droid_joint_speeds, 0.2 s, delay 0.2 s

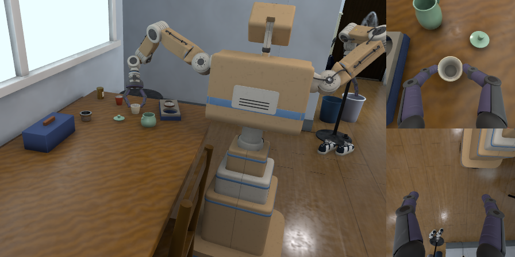R joints 156 42 -139 106 -84 43 45, 336 -381 193, -10 0 -100, 0 100 0, 126, tips 0 -74 146, 0 74 147. L joints -20 120 -50 85 -63 50 8, 2 620 44, -56 -32 -77, -50 87 0, 46, tips 0 31 146, 0 -32 146. Torso joints 357. Base. Camera -1460 -138 698, 87 26 -43, 32 -95 7

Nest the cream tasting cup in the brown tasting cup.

[0.00, 0.00, 0.00, 0.00, 0.00, 0.00, 0.00, 0.00, 0.000, 0.000, 0.000, 0.000, 0.000, 0.000, 0.20, 0.28, -0.10, 0.19, -0.13, 0.16, -0.02, 0.75, 0.000, 0.000, 0.000, 0.000, 0.000, 0.000, 0.000, 0.000, 0.000, 0.00]
